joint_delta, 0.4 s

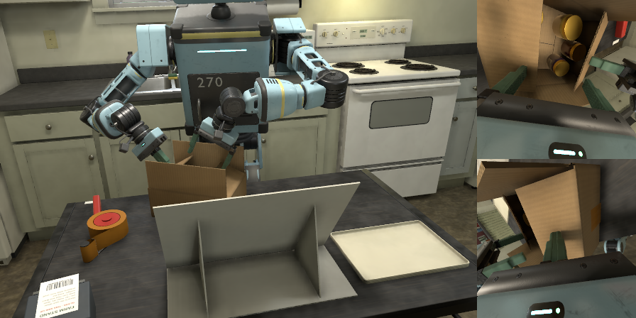R joints 26 48 -23 126 69 -69 59, 383 -178 884, 22 62 -75, -24 -71 -66, 0. L joints 93 19 -89 102 -94 66 -120, 394 -54 914, -14 -42 -90, -30 -85 44, 110. Torso joints 466. Base. Camera 1468 49 1362, -92 0 -39, 1 100 -3

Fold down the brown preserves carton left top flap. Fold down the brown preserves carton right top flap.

R500475478476474515488501 L540342393411415618619499 B500500500
